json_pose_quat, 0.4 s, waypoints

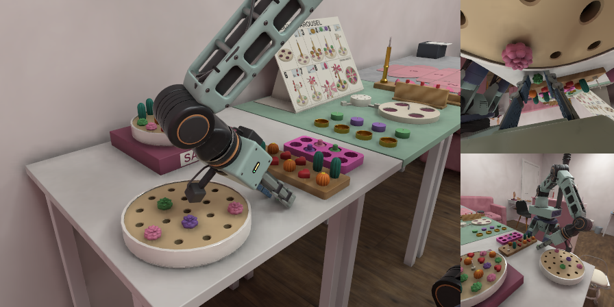R 394 296 24, 1 -71 -71, 100 3 0, 37. Camera 3 754 377, 68 -60 -41, -67 -74 -2
{"arm": {"position": [0.394, 0.296, 0.024], "rotation": [0.272, 0.645, 0.662, -0.268], "gripper": 0.037}}

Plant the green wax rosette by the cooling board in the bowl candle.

{"arm": {"position": [0.393, 0.296, 0.023], "rotation": [0.271, 0.644, 0.663, -0.268], "gripper": 0.020}}
